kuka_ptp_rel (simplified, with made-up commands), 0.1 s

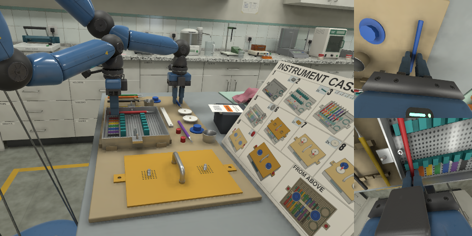R joints -46 12 91 0 -102 46, 376 93 45, 0 0 -100, 0 -100 0, 9. L joints 3 39 44 0 -83 -93, 646 248 28, 0 0 -100, 100 0 0, 18. Torso joints 782. Base. Camera 395 -731 355, 23 90 -38, 97 -23 6

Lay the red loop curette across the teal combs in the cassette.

R: PTP_REL {A1 -0.02, A2 0.01, A3 -0.24, A4 0.00, A5 0.24, A6 0.02}
R: GRIP(0.0)
L: PTP_REL {A1 -0.01, A2 -0.03, A3 0.07, A4 -0.01, A5 -0.04, A6 0.01}
